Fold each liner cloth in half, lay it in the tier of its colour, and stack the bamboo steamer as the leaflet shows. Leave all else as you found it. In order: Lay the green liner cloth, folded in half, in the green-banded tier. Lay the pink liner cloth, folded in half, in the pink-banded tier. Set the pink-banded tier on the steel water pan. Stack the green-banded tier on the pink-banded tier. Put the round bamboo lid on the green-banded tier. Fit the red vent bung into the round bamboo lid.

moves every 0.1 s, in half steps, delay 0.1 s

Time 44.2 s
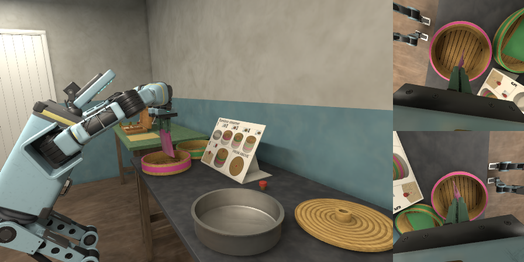C511 R452559568501600500414501450002e427514497 L438559593500600500586500550002e372516627

R400514496500514503500 L412514503500512500500
R412530496500512503500 L422530503498512501500
R444556497 L451554503
R480574502500504500500 L481574504500504503500
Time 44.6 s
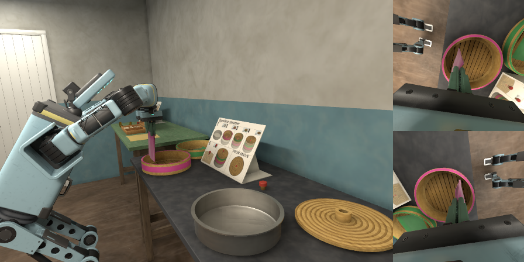C511 R432563568501600500410501457002e426510491 L421563594501600500591499542002e362514642

R513574508 L513574508
R533560516 L536560516
R548542523 L548542523
R554532526 L554532526
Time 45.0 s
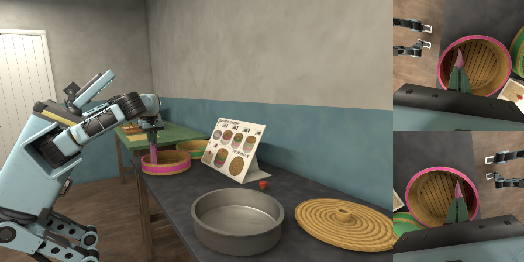C511 R436578570500600500409500459002e429516493 L424578596499600500591501541002e364521644

R557534526 L556534524
R553540524e504528531 L553540524
R550544523e502528535 L549544522
R548546523 L546546521
